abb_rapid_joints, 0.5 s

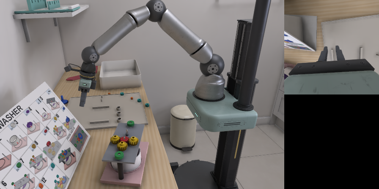R joints 17 42 34 88 -29 41 26, 675 71 919, 27 9 -96, 1 -100 -9, 27. Torso joints 486. Base. Camera 489 995 1372, -9 -90 -42, -99 11 -3
MoveAbsJ [17.4,42.3,33.8,88.0,-29.0,41.3,25.6], vmax, fine, tool0;
g_MoveTo 26.6;
Set_torso [486.1];
Set_base [0.0,0.0,0.0];

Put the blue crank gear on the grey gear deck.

MoveAbsJ [28.5,50.7,37.4,79.7,-31.6,38.0,7.0], vmax, fine, tool0;
Set_base [0.0,0.1,0.0];
